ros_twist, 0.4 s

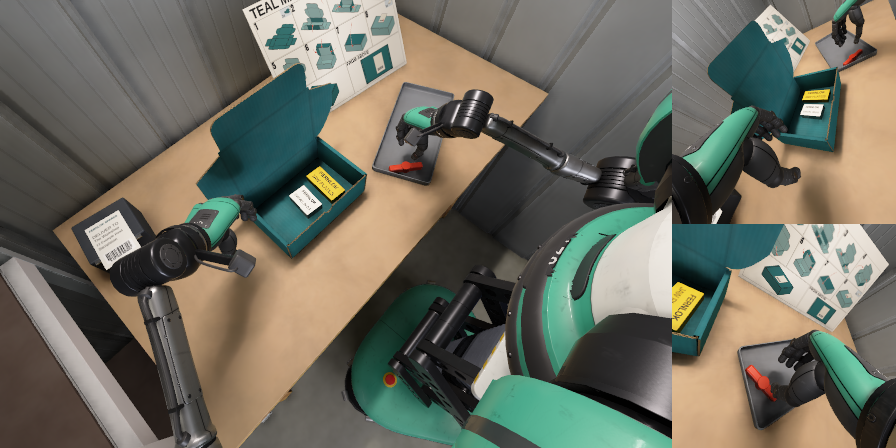R 412 -234 881, 0 1 -100, 92 -39 0, 33, tips 15 23 124, 21 71 125, 4 71 125, -13 72 122, -28 74 109. L 495 184 962, -4 -14 -99, -57 82 -10, 60, tips 15 -10 124, 21 -84 125, 4 -84 125, -12 -85 122, -27 -87 109. Base. Camera 213 249 1504, 29 -32 -90, -75 -66 -1

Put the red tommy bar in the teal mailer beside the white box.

right_twist: {linear: {x: -0.052, y: -0.027, z: -0.012}, angular: {x: -0.01, y: 0.01, z: -0.70}}
right_gripper: {position: 0.034}
right_thumb: {thumb_x: 0.000, thumb_y: 0.000, thumb_z: 0.000}
right_index: {index_x: 0.000, index_y: 0.000, index_z: 0.000}
right_middle: {middle_x: 0.000, middle_y: 0.000, middle_z: 0.000}
right_ring: {ring_x: 0.000, ring_y: 0.000, ring_z: 0.000}
right_little: {little_x: 0.000, little_y: 0.000, little_z: 0.000}
left_twist: {linear: {x: 0.000, y: 0.000, z: 0.000}, angular: {x: 0.00, y: 0.00, z: 0.00}}
left_gripper: {position: 0.060}
left_thumb: {thumb_x: 0.000, thumb_y: 0.000, thumb_z: 0.000}
left_index: {index_x: 0.000, index_y: 0.000, index_z: 0.000}
left_middle: {middle_x: 0.000, middle_y: 0.000, middle_z: 0.000}
left_ring: {ring_x: 0.000, ring_y: 0.000, ring_z: 0.000}
left_little: {little_x: 0.000, little_y: 0.000, little_z: 0.000}
cmd_vel: {linear: {x: 0.000, y: 0.000}, angular: {z: 0.000}}
